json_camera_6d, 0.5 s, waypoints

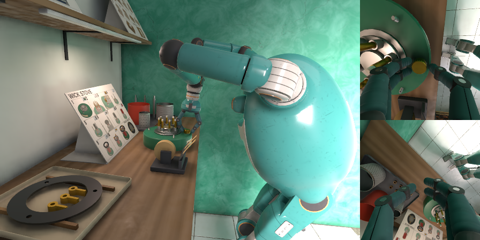R 90 -197 1342, -2 97 25, 64 20 -74, 15, tips 0 -16 145, 12 16 146, -12 15 147. L 36 43 1092, -14 95 27, 97 19 -14, 33, tips 0 26 145, 12 -24 147, -12 -24 147. Base. Camera 386, 4 -97 -24
{"right": {"position": [0.090, -0.197, 1.342], "rotation": [0.767, -0.140, 0.627, 0.642, 0.203, -0.740], "gripper": 0.015, "thumb": [0.000, -0.016, 0.145], "index": [0.012, 0.016, 0.146], "middle": [-0.012, 0.015, 0.147]}, "left": {"position": [0.036, 0.043, 1.092], "rotation": [0.184, -0.243, 0.952, 0.973, 0.185, -0.140], "gripper": 0.033, "thumb": [0.000, 0.026, 0.145], "index": [0.012, -0.024, 0.147], "middle": [-0.012, -0.024, 0.147]}, "base": [0.000, 0.000, 0.000]}

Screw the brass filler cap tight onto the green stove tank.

{"right": {"position": [0.090, -0.196, 1.343], "rotation": [0.767, -0.139, 0.627, 0.642, 0.203, -0.740], "gripper": 0.015, "thumb": [0.000, -0.017, 0.146], "index": [0.012, 0.016, 0.146], "middle": [-0.012, 0.015, 0.147]}, "left": {"position": [0.035, 0.043, 1.094], "rotation": [-0.742, -0.194, 0.642, 0.661, -0.051, 0.749], "gripper": 0.033, "thumb": [0.000, 0.026, 0.145], "index": [0.012, -0.024, 0.147], "middle": [-0.012, -0.024, 0.147]}, "base": [0.000, 0.000, 0.000]}
